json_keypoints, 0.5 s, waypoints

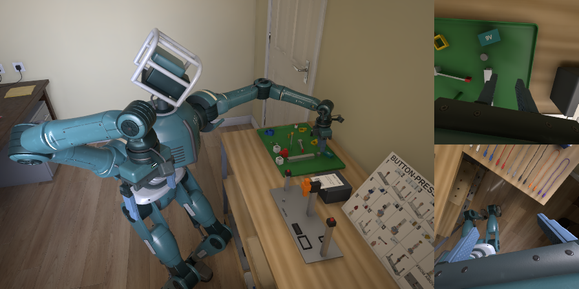R 328 -351 437, 0 0 -100, 0 -100 0, 110. L 475 558 101, 6 3 -100, 57 -82 1, 35. Base. Camera 748 -670 916, -49 67 -56, 82 57 -4
{"right": {"points": [328.1, -351.1, 556.6, 328.2, -286.1, 436.6, 328.1, -416.1, 436.6]}, "left": {"points": [468.0, 554.7, 220.8, 490.5, 535.5, 101.3, 459.2, 580.6, 100.8]}, "base": [0.0, 0.0, 0.000]}

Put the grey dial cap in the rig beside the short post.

{"right": {"points": [328.0, -350.9, 556.2, 328.1, -285.9, 436.1, 328.0, -415.9, 436.2]}, "left": {"points": [453.5, 619.0, 187.0, 474.2, 599.5, 67.3, 435.4, 638.3, 66.8]}, "base": [0.1, -0.1, 0.000]}
